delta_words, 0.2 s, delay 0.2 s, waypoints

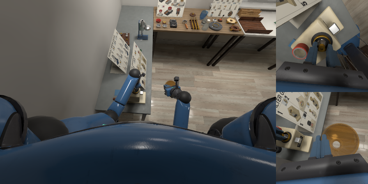R 212 678 358, -19 71 68, 97 0 26, 4. L -21 779 388, 0 100 1, 55 1 -84, 27. Base. Camera 988, 0 91 42, 100 0 0

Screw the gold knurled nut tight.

R right 0 close 1 L down 1 away 1 tipaway 0 close 18
